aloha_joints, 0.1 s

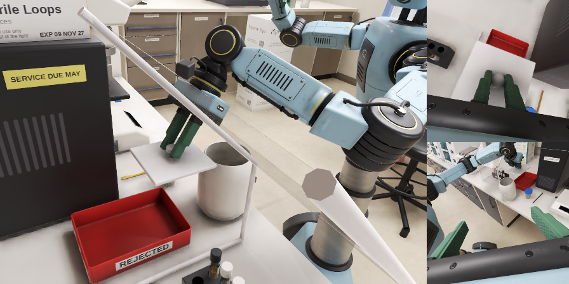R joints 77 26 -32 91 -66 88 -27, 433 -48 411, -12 88 -45, 99 14 -1, 110. L joints 70 65 -55 90 -133 96 68, 520 546 198, 33 48 -81, 81 -58 -1, 22. Torso joints 322. Camera 356 1022 508, 16 -85 -50, -97 -22 8
[1.228, 1.137, -0.954, 1.569, -2.322, 1.679, 1.187, 0.20, 1.345, 0.448, -0.556, 1.594, -1.160, 1.543, -0.468, 1.00, 0.322]

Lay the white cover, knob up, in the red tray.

[1.243, 1.113, -0.958, 1.494, -2.339, 1.642, 1.137, 0.00, 1.345, 0.448, -0.556, 1.594, -1.159, 1.544, -0.468, 1.00, 0.322]
